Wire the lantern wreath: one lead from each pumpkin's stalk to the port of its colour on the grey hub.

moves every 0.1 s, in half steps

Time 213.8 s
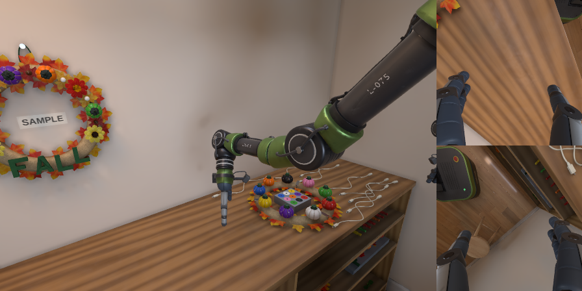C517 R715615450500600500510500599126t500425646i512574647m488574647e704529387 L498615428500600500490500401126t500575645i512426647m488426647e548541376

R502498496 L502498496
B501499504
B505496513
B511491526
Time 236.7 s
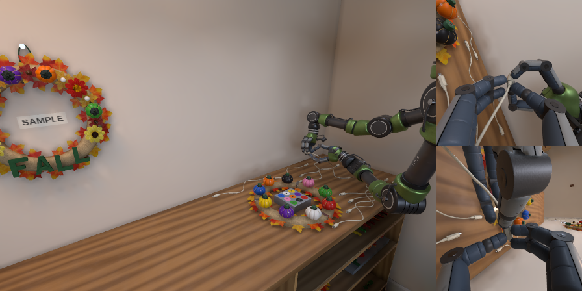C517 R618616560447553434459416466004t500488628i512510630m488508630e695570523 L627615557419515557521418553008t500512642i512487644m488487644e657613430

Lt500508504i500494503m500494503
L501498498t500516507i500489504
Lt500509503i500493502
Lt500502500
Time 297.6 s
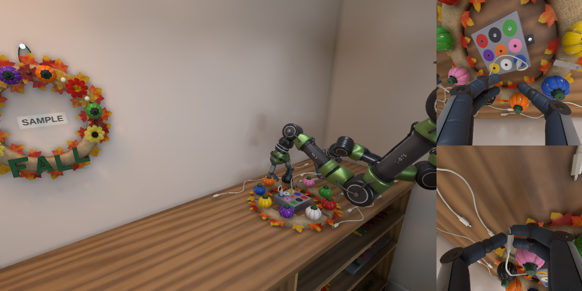C517 R628639535476596517510520403005t500488627i512511629m488511630e718612473 L570623505519597516403521488030t500524645i512477647m488477647e624606438

R461442527527504544500 L536410576523518477500
R459444526527504546500 L539418579526520474500
R459450526527502546500 L541426580529522471500
R459452526527502546500 L542434582529524471500
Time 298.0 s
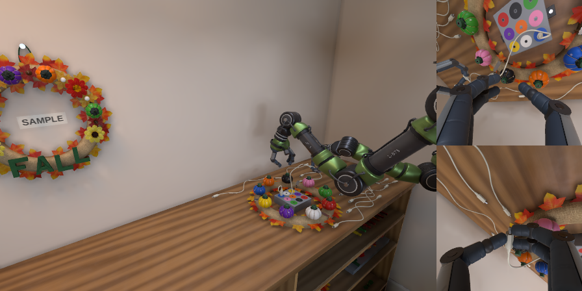C517 R620630540455584531501535406005t500488627i512511629m488511630e721613471 L576610518533591525406533501030t500524645i512477647m488477647e619600446

R459454526528502546500 L545440586531524472500
R459456526528504546500 L547446589529524471500
R461460525527504546500t500507496m500492496 L550452592529524471500
R461462525527504546500 L555456597529526471500
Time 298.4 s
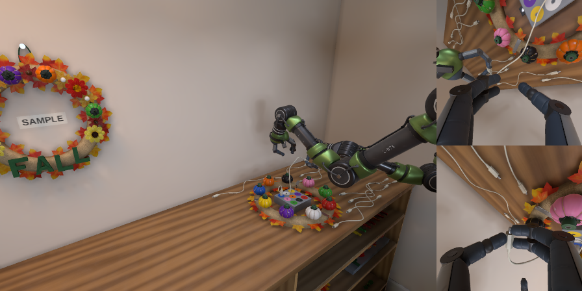C517 R613622544438565543489547413005t500488627i512511629m488511630e723614470 L583601532550580533413546520030t500524645i512477647m488477647e615594452

R461464525527504544500 L560464601529524473500
R461464525525504543500 L564474600525522476500
R462466523524502540500 L566496586521516481500
R466472518521502537500 L564516570514512486500
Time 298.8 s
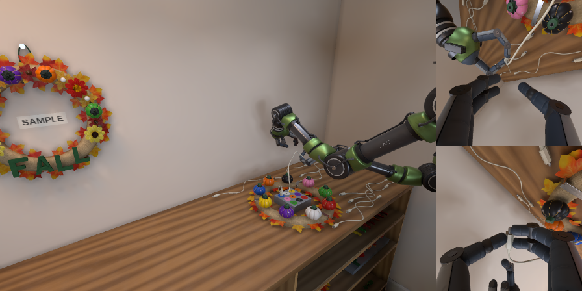C517 R607617549426543552475555420005t500488627i512511629m488511630e722614470 L592596548564567536424553537030t500524645i512477647m488477647e614589458

R478480512517500527500 L547522543
hold
R497492501503500508500 L512506507503500499500
hold
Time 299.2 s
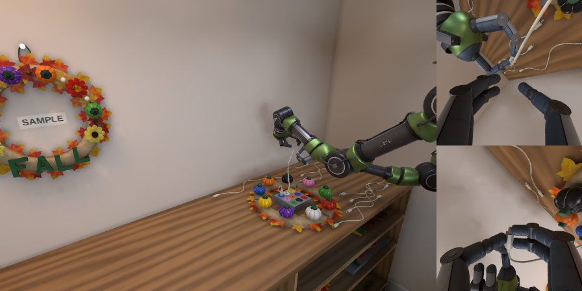C517 R603614551422531555469557424005t500488627i512511629m488511630e720613471 L598599553568564537427554541030t500524645i512477647m488477647e616589459

hold
hold
L508518482495506507500t500496500i500504500m500504500
L511536468489512511500t500497499i500504499m500503499
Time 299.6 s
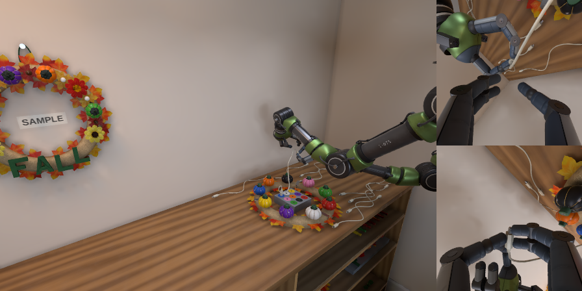C517 R603614551422530555468557424005t500488627i512511629m488511630e720613471 L598601553567565535426554541026t500522645i512479647m488479647e616589459

L514540467488514512500t500488496i500510497m500509497
L510530476492510510500t500497499i500503499m500503499
L507516488495506507500t500490497i500508498m500508498
Lt500501501i500500501m500499501
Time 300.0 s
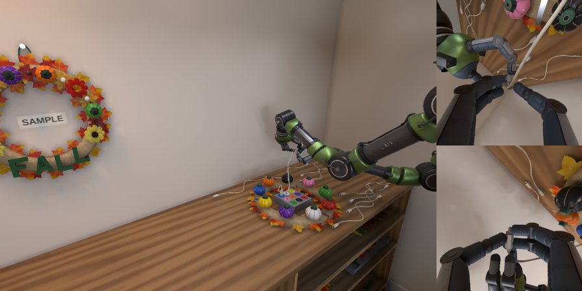C517 R603614551422530555468557424005t500488627i512511629m488511630e720613471 L600606549566570529426552543011t500514643i512486645m488485645e618591458

Lt500505503i500496502m500497502
Lt500507503i500495502
hold
hold
Rt500507497m500492495 Lt500495500i500506500m500505500
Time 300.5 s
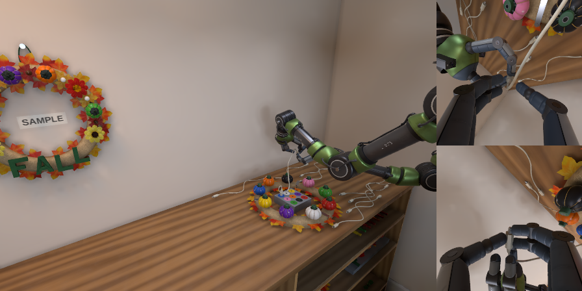C517 R603614551422530555468557424005t500488627i512511629m488511630e720613471 L600606549565570528426552543021t500520645i512482647m488482647e618591458

L504498500t500495500
Lt500495500m500505500
Lt500495500i500506500m500505500
Lt500495500i500506500m500505500
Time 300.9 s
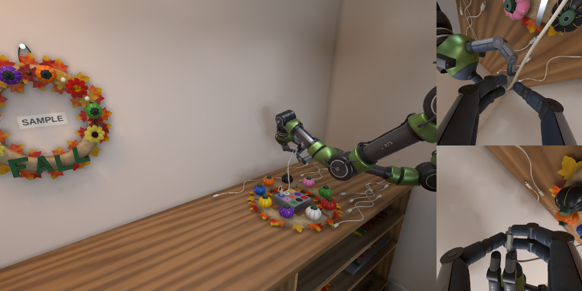C517 R603614551422530555468557424006t500488628i512511629m488511630e720613471 L600606549565570528426552543010t500514646i512488647m488487647e618591458

Lt500495500i500506500m500505500
Lt500495500i500506500m500505500
Lt500495500i500501499m500505500
Lt500496498i500505498m500503499
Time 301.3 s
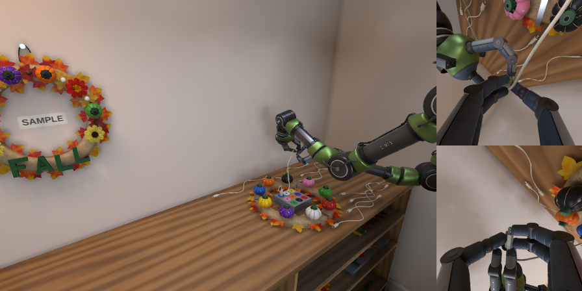C517 R603614551422530555468557424006t500488628i512511629m488511630e720613471 L600606549565570528426552543000t500509646i512492648m488493647e618591458

Lt500489494i500512495m500508496
Lt500480489i500519491m500515492
Lt500487494i500515494m500509496
Lt500489495i500513495m500504498
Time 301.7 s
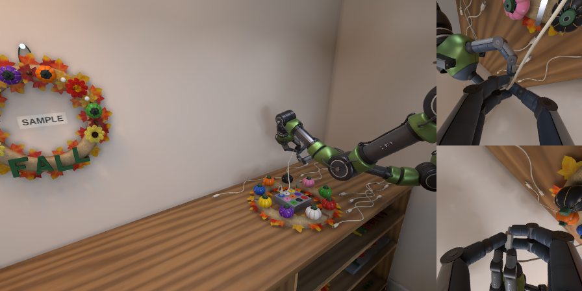C517 R603614551422530555468557424005t500488628i512510629m488511630e720613471 L600606549565570528426552543000t500506644i512492647m488499644e618591458

Lm500504499
Lt500488494i500514494m500504498
Lm500505498
Rt500506497i500495498m500494497 Lt500487493i500515493m500506497
Rt500502499i500498499m500498499 Lt500486493
Rt500499500i500501500m500501500 Li500516493
Rt500498500i500502500m500502500 Lm500506497
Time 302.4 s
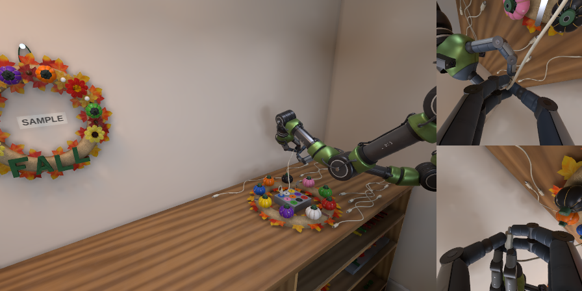C517 R603614551422530555468557424007t500487629i512511630m488511630e720613471 L600606549565570528426552543000t500506644i512493647m488499644e618591458

Rt500497500i500503500m500503500 Lt500485492m500507496
Rt500496500i500504500m500504500 Li500517492
Rt500494500i500506500m500506500 Lt500484492m500507496
Lt500484491i500518492m500508496
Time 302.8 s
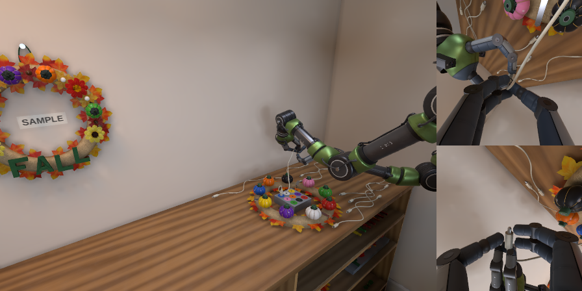C517 R603614551422530555468557424016t500483629i512515630m488516630e720613471 L600606549565570528426552543000t500506644i512493647m488500644e618591458

Rt500497501i500504501 Lt500483491
Rt500499501 Li500518491
Rm500501501 Lt500482490i500519491m500508496
hold
R507498499 Lt500481489i500520490m500509495
R536500498
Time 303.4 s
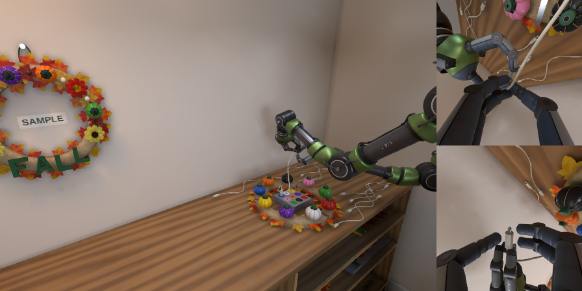C517 R603614551422530555468557424022t500480630i512519631m488519631e720613471 L600606549565570528426552543000t500506644i512493647m488500644e618591458

R570502499 L499496497t500480489m500510495
R600506509497502497500 L486490488498500504500i500521490
R616510522493506491500 L468484478498500510500t500479488i500521489m500510494
R619512536484510480500 L451482467496500516500i500522489m500510494
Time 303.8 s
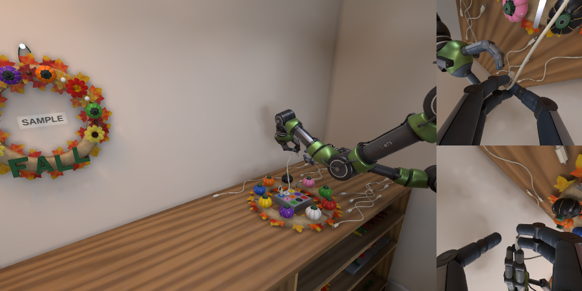C517 R616615552423532555469556423022t500480630i512519631m488519631e730616468 L598605548564571528425551543000t500506644i512492647m488501644e618591458

R612514542477514473500 L441482460495500522500m500511494
R600514546471514466500 L433484453493500523500t500478487
R591516547468512463500 L428486449492500525500i500523488
R585516546467508460500 L426488448489502526500t500477486m500511493
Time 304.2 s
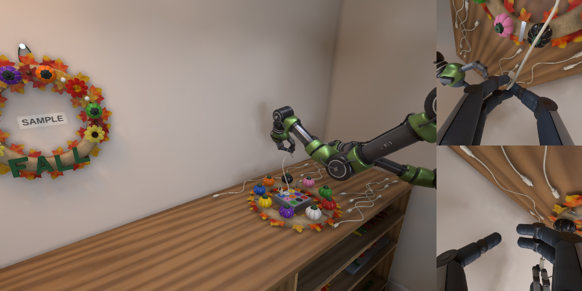C517 R633618560434551555471550418022t500480630i512519631m488519631e735617467 L588603541556579525420543541000t500506644i512492647m488501643e615591456

R582516547466506462500 L423490444489502526500m500512493
R581516549464502461500 L423492444487502527500
R583518552464498461500 L422494444487502527500
R584520554464492461500 L423496444486502524500
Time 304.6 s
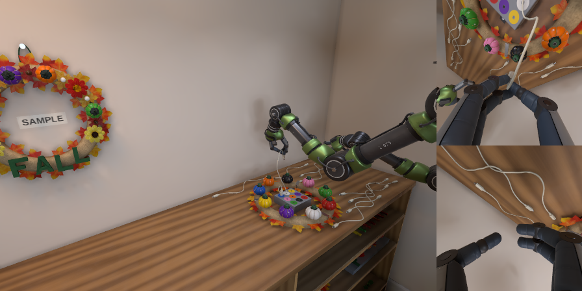C517 R646621568448573544479539410022t500480630i512519631m488519631e732616473 L575602532544588519415534539000t500506644i512492647m488502643e612590455

R587522558463488463500 L423500444486502524500
R591526564465484464500 L424504443484502522500
R597528569466482462500 L423508444484502522500
R601534575470478464500 L423512444485502520500
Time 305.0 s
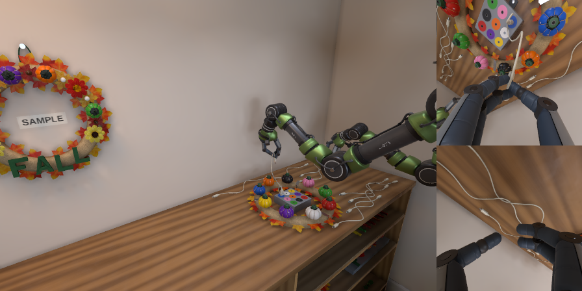C517 R659626577462589525492524403022t500480630i512519631m488519631e729613483 L563603523533594512411527538000t500506644i512492647m488502643e609589453

R608538579472476462500 L425516445486502518500
R609544582477476460500 L429522447488500514500
R608548584482478460500 L432528450491500511500
R601552579488482460500 L439536453
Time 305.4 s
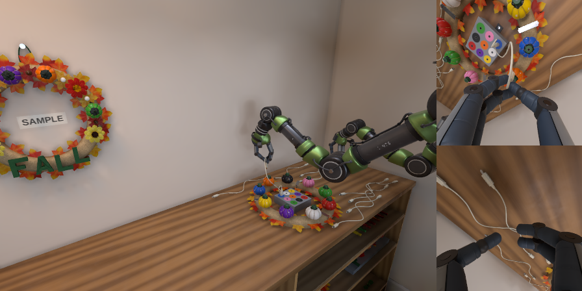C517 R676633590480598509508510401022t500480630i512519631m488519631e728609495 L551606515526597505410522536000t500506644i512492647m488502643e606589451

R595558574492484462500 L447544461496500505500
R579564561495488470500 L463552469
R563566548498492478500 L474552478
R542552530 L488540488
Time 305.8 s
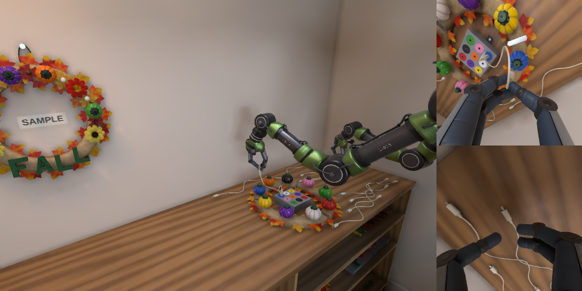C517 R690643600497600503517504401022t500480630i512519631m488519631e728605503 L544614510524597503409521536000t500506644i512492647m488502643e604591447

R522528516500498494500 L494522493
hold
hold
hold
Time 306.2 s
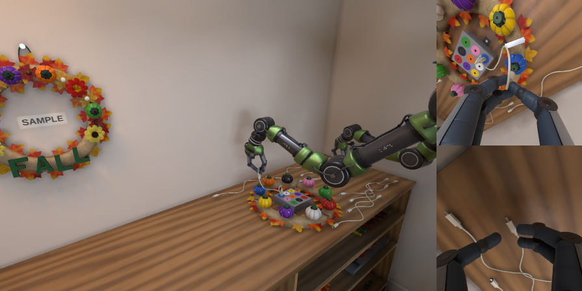C517 R692647602499600504518504402022t500480630i512519631m488519631e729605504 L543617509524597503409521536000t500506644i512492647m488502643e605591446

R501500498
R501502498t500497500i500503500m500503500 L503500499502500501500
R502518496500502500500 L503510497506500500500
R504534495500504500500 L506520496511500500500
R504546495 L504526495
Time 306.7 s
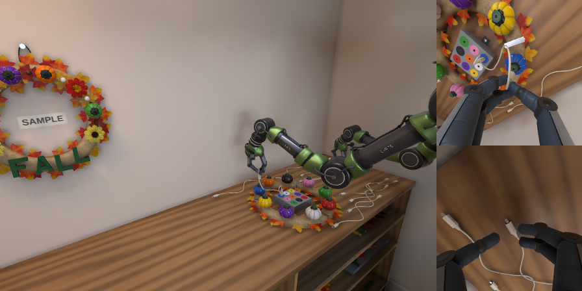C517 R692649602500600503517503401028t500477630i512521631m488522631e729605503 L543618509524597505409520537000t500506644i512492647m488502643e605593445

R503548497 L503524497506500500500
R502546496 L503522499
R501540498 L503522499
R501526498
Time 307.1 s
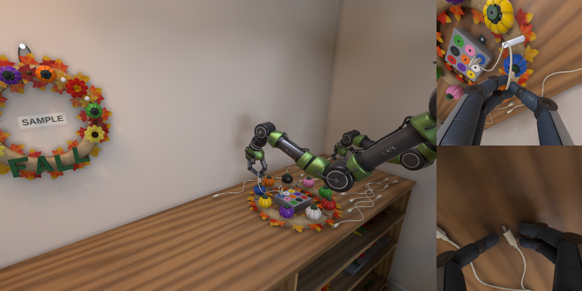C517 R692656602500600503516503401028t500477630i512522631m488522631e729605502 L543622509524597508409519537000t500506644i512492647m488502643e607595443

hold
hold
hold
Rt500504500i500496500m500496500 L502512501
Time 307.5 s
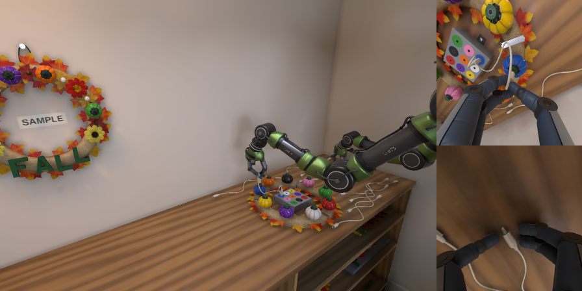C517 R692657602499600504516504401028t500477629i512522630m488522630e729605503 L543623509523597508409519537000t500506644i512492648m488502643e607595443

Rt500505500m500495500 L501520498501500498500
Ri500495500 L501528498
Rt500504501i500496501m500496501 L503534499
Rt500504501i500496501m500496501 L503534499
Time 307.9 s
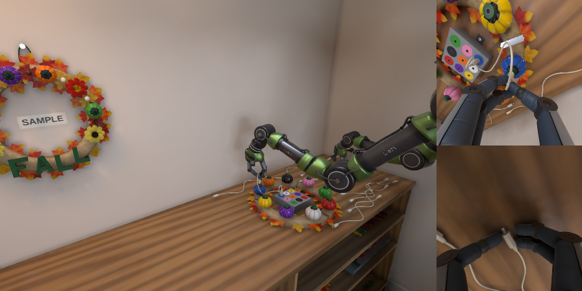C517 R692657602499600504516504401018t500482629i512517630m488517630e729605503 L543624509523597509409519537000t500505643i512491647m488501643e607595443

Rt500504501i500496501m500496501 L503528499
Rt500505500i500495500m500495500 L503512499
Rt500505500i500495500m500495500 L503504499
Rt500499500i500495500m500499500 L503498499
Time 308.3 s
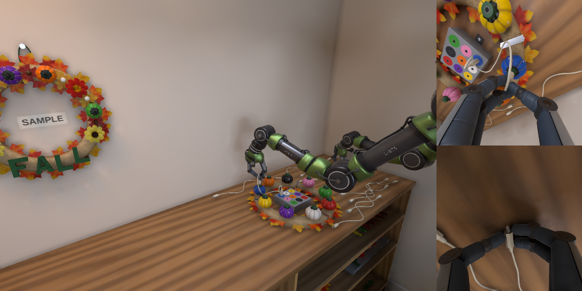C517 R693657602499600504516504401009t500486629i512512631m488513631e729605503 L543625509524597508409519537000t500505643i512491647m488501643e607595443

Rt500501499i500499499m500499499 L503494499
R502508496t500505497i500497498m500496498 L503492499
Rt500509495i500495497m500494497
Rt500510495i500493497m500493497
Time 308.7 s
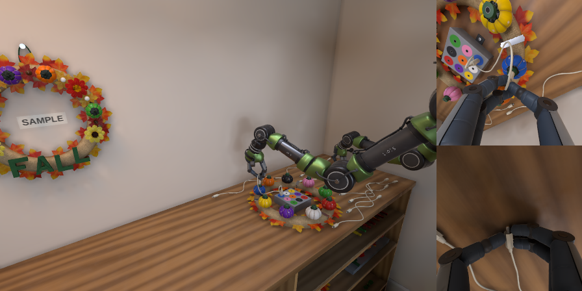C517 R692658602500600504516504401007t500487628i512511629m488512629e729605503 L543625509524597508409519537000t500505644i512492648m488501643e607595443

Rm500493497
Li500525487
hold
hold
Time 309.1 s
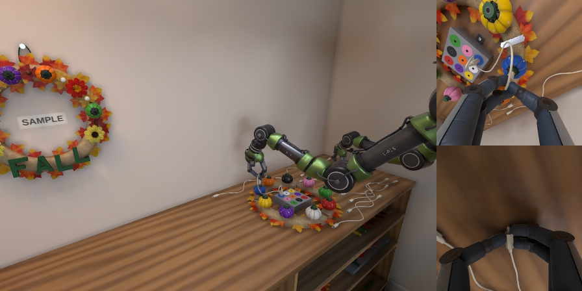C517 R692658602500600504516504401006t500488627i512511629m488512629e729605503 L543625509524597509409519537000t500505644i512492648m488501643e607595443

hold
hold
hold
hold
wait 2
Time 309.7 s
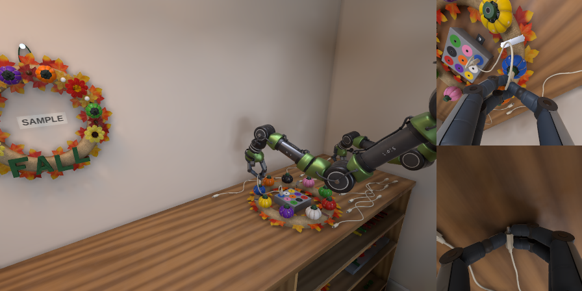C517 R692658602500600504516504401006t500488627i512511629m488512629e729605503 L543625509524597509409519537000t500505643i512492648m488501643e607595443

R496480494
R490452494 Lt500485491i500517491m500504496
R483420493t500506497i500494497m500494498 Lt500503498i500500496m500489501
R480398492t500504498i500495497m500495498 L503494497t500517502i500487499m500478504
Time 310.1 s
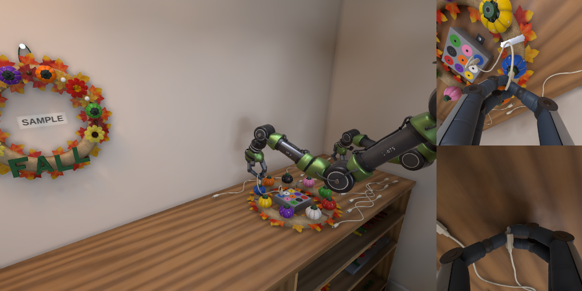C517 R691654602500600504516504401006t500488627i512511630m488512630e728605503 L543625509524597508409519537000t500505643i512492648m488500643e607595443

R474382489 L506474500t500519503i500485500m500478504
R470372488t500505498 L511452505t500517503i500485501
R464366487502500501500 L524434516t500507501i500493501
R462362486504502502500 L537426526501500498500i500498500
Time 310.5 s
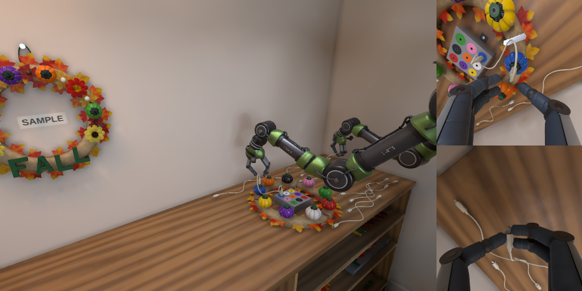C517 R686634600499600504516504401006t500487628i512511630m488511630e725603505 L544619510524597509409519537030t500525646i512476647m488478647e606594444

R460360486506504502500 L554430537503496493500
R459358485510506502500 L565436547507492488500
R459358485512508503500 L575448555512486481500t500499500
R455358483516508504500 L578458556516482476500
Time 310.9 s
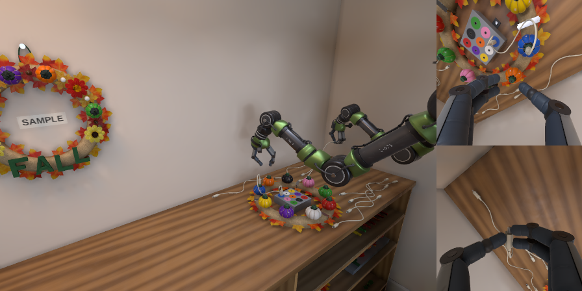C517 R680612598498600509513509401006t500488628i512511630m488511630e720599509 L553609517528595513409523535031t500525646i512476647m488477647e607592449

R456358482517510505500 L578468556518480473500
R455358479521512507500 L575474553519480471500
R455358479526514506500 L572480551521480470500
R455360477527516507500 L571486549521478470500
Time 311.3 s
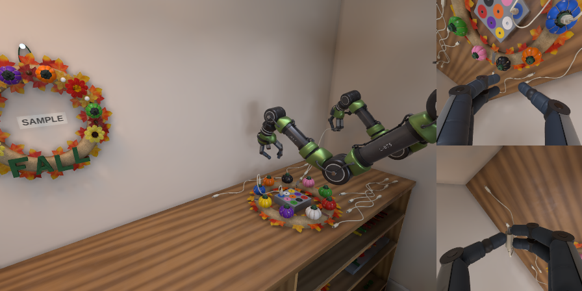C517 R673592596496598518508518402006t500488628i512511630m488511630e713594512 L564605525538589524409531528030t500524646i512476647m488477647e609592451

R456360475531516509500 L567490547521478470500
R459360474533518509500 L565492547521478470500
R462360471537520509500 L565494547521478470500
R467362469541522511500 L564496544521478470500
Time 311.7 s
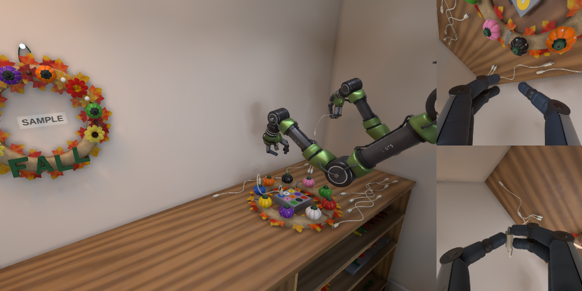C517 R666568593494593537496537407006t500488628i512511630m488511630e704588512 L576603535549577541413544521030t500524646i512476647m488477647e612594450

R476368464543524511500 L562498543519478469500
R488376460543524511500 L560498542521480470500
R508388456543524511500 L561500541520480472500
R527402451541522511500t500506497i500495498m500495498 L561502541520480472500
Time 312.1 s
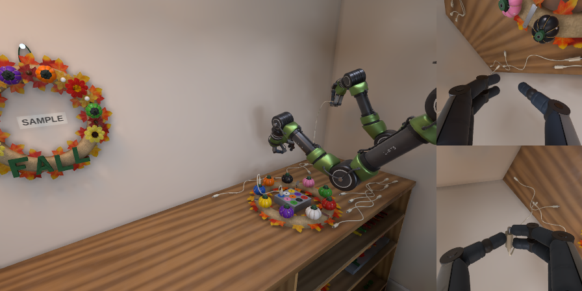C517 R662550588495583556484554418006t500488628i512511630m488511630e696585509 L584603541555565553418555518030t500524646i512476647m488477647e616597448

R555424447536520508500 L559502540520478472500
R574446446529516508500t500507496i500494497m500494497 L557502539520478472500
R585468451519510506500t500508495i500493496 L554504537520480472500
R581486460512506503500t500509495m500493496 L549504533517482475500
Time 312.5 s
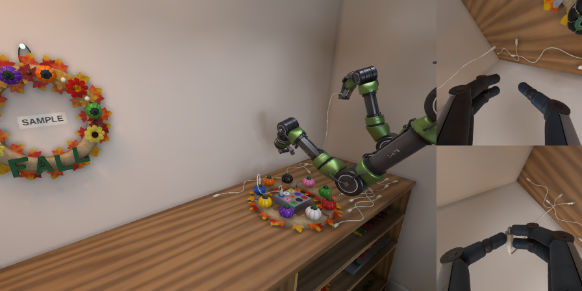C517 R670538581497571571473568431006t500488628i512511630m488511630e696589504 L593603548556550566425565515030t500524646i512476647m488477647e621601445

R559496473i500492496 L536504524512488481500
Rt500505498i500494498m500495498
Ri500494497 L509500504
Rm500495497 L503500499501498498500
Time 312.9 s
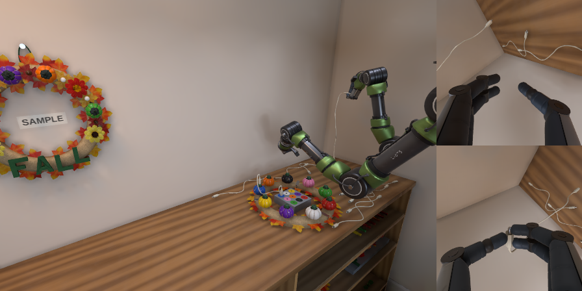C517 R679537577498568573471570434005t500489628i512511631m488511630e698591503 L598603552556540572431571515030t500524646i512476647m488477647e624603444

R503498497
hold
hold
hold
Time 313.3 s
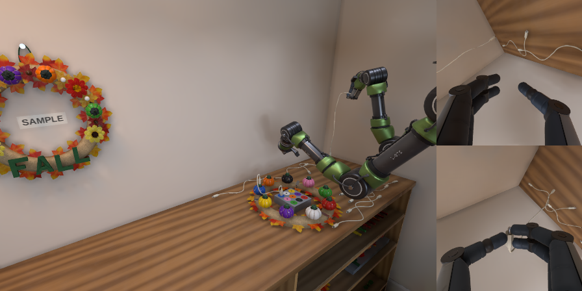C517 R679537577498568573471570434005t500489628i512511631m488511630e698591503 L598603552556540573431571514030t500524646i512476647m488477647e624603444

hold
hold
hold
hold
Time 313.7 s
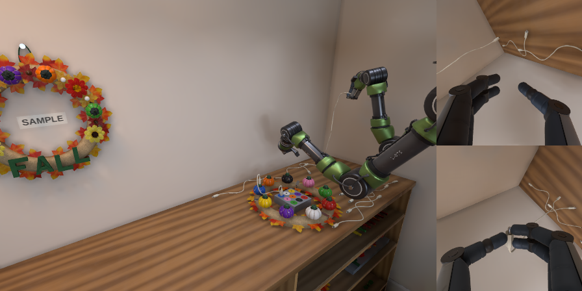C517 R679537577498568573471570434005t500489628i512511631m488511630e698591503 L598603552556540573431571514030t500524646i512476647m488477647e624603444

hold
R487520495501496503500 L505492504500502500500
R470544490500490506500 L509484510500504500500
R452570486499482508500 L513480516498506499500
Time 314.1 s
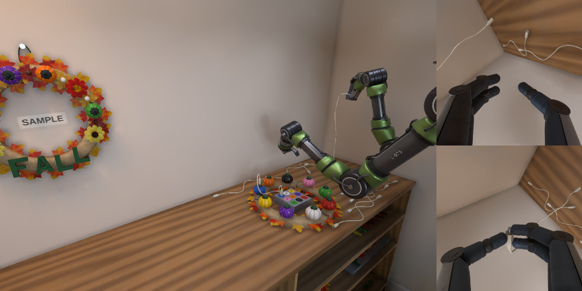C517 R677539576496568573472570434005t500489628i512511631m488511630e699593502 L598603553557540572431571515030t500524646i512476647m488477647e624603444

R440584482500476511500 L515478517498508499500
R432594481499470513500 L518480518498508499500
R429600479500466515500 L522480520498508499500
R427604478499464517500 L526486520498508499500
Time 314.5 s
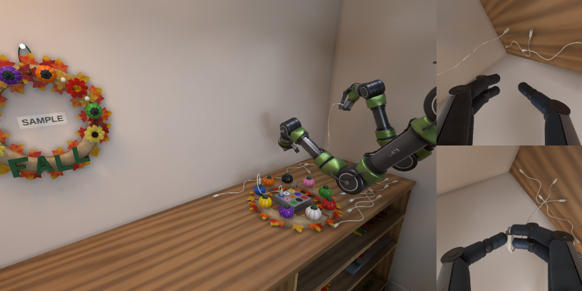C517 R668551574484568572477568431005t500489628i512511631m488511630e707602493 L600600556559540570432571517030t500524646i512476647m488477647e623600448

R425608477499462517500 L528492520
R422610479499460519500 L532500518497506501500
R422610479499460519500i500493495m500494497 L532506516
R422610479499458519500t500505498 L532512511498504499500
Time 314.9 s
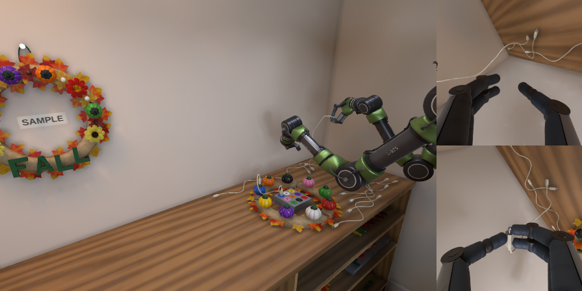C517 R654570571461565565486566426005t500489628i512511630m488511630e717610484 L605599559562541567433572518030t500524646i512476647m488477647e623599451

R422610479499458519500t500506497i500492495m500493496 L529516508
R422612479499458519500t500507496i500491494 L528520505
R422612479499458519500t500508496m500492496 L524520504
R422610479499460519500 L519516501
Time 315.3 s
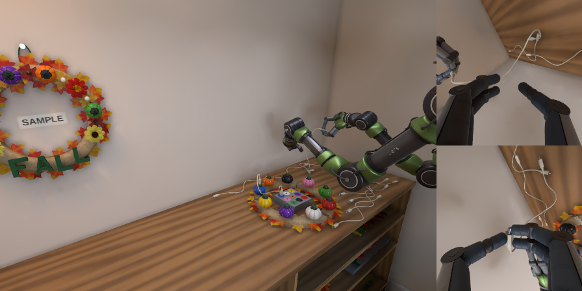C517 R642586568444562555496565424005t500489628i512511630m488511630e727614477 L609602560563541566433572519030t500524646i512476647m488477647e625600450

R422608479499460519500
R422606479499460519500
R426606480499460517500
R431596484499462517500
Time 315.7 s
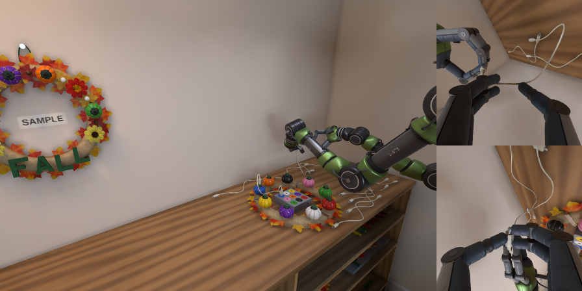C517 R628605564426555539508564424005t500489628i512511630m488511630e731615474 L611604561563541566433572519030t500524646i512477647m488477647e626600450

R441584486500468515500
R461556490500478511500
R479532493
Rt500506498i500498501m500490494
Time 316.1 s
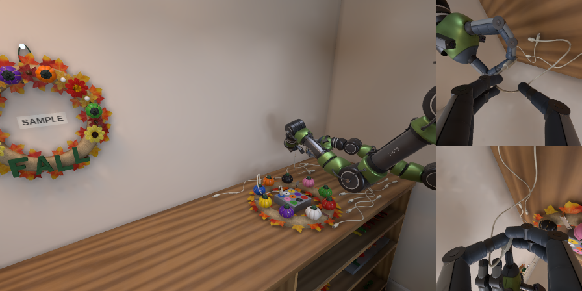C517 R620615562418550527514565425000t500491627i512503625m488511631e730615475 L611604561563541566433572519028t500524646i512481646m488477647e626600450

Li500495501
Li500493502
hold
Li500492502
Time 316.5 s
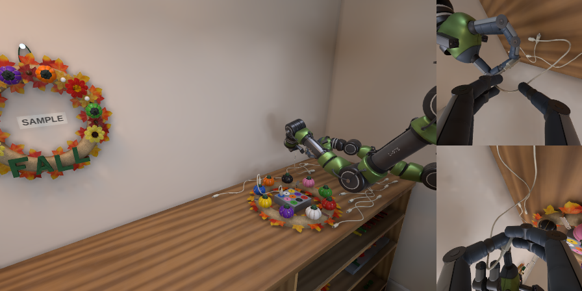C517 R620616562417550527515565425000t500491628i512502627m488511632e730615475 L611604561563541566433572519028t500524646i512481646m488477647e626600450

Li500491501
hold
Lt500499500i500495501m500501500
Rt500505498m500489493 L509500495498498506500t500496499i500500501m500503499
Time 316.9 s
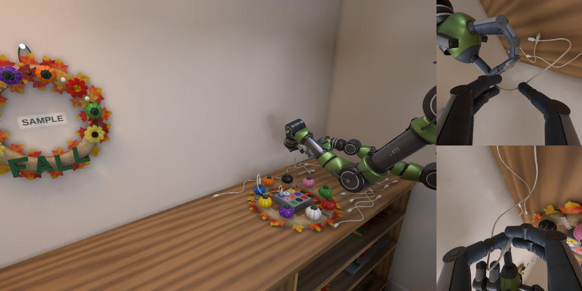C517 R620616562417550527515565425000t500491628i512502627m488511631e730615475 L611604561563541566433572519028t500524646i512480646m488477647e626600450

L519504491495498513500t500487496i500508498m500510497
L528510486490496520500t500494499i500502500m500505499
Rt500507498i500498500m500487492 L536514482488496523500t500487495i500508497m500511497
L532516485489494521500t500505502i500496502m500498502
